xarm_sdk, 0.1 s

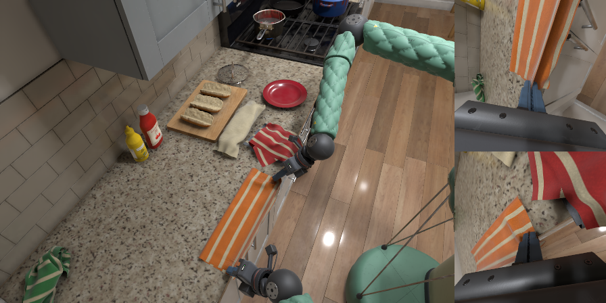R 704 16 457, 61 23 -76, -37 -77 -52, 2. L 750 391 461, 75 -16 -64, -63 9 -77, 2. Base. Camera 594 642 1366, 28 -58 -76, -94 -34 -8
right.set_servo_cartesian([704.3, 16.3, 457.0, -145.5, -22.4, -40.3])
right.set_gripper_position(14)
left.set_servo_cartesian([749.5, 390.9, 461.4, -129.6, -2.0, -100.6])
left.set_gripper_position(15)
base.move(0.0, 0.0, 0.0)

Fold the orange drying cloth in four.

right.set_servo_cartesian([697.9, 17.2, 451.2, -146.0, -23.4, -39.5])
right.set_gripper_position(0)
left.set_servo_cartesian([744.2, 392.0, 457.0, -128.0, -2.0, -100.6])
left.set_gripper_position(0)
